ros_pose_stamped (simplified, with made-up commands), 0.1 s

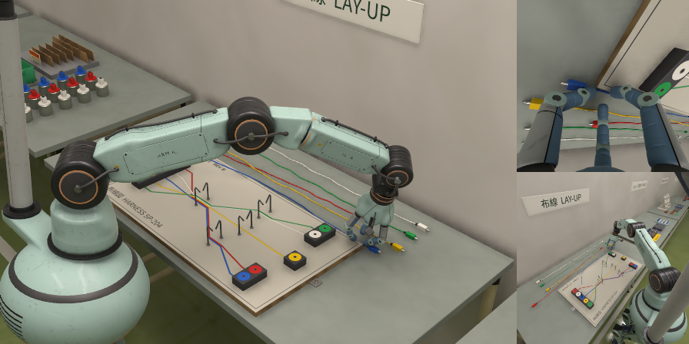R 527 -347 12, 1 31 -95, 1 95 31, 25, tips 0 -20 146, 18 11 146, -18 11 147. Base. Camera -582 -1177 1044, 57 63 -52, 73 -68 -1
pose: {position: {x: 0.5267, y: -0.3469, z: 0.0122}, orientation: {x: 0.007, y: 0.988, z: 0.157, w: 0.004}}
gripper: {position: 0.0246}
thumb: {thumb_x: 0.0000, thumb_y: -0.0196, thumb_z: 0.1459}
index: {index_x: 0.0176, index_y: 0.0105, index_z: 0.1462}
middle: {middle_x: -0.0179, middle_y: 0.0105, middle_z: 0.1466}
base: {forward: 0.0000, left: 0.0000, turn_left: 0.000}

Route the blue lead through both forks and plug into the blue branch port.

pose: {position: {x: 0.5257, y: -0.3596, z: 0.0149}, orientation: {x: 0.006, y: 0.989, z: 0.149, w: 0.005}}
gripper: {position: 0.0254}
thumb: {thumb_x: 0.0000, thumb_y: -0.0211, thumb_z: 0.1466}
index: {index_x: 0.0180, index_y: 0.0097, index_z: 0.1466}
middle: {middle_x: -0.0179, middle_y: 0.0100, middle_z: 0.1469}
base: {forward: -0.0001, left: -0.0003, turn_left: 0.000}
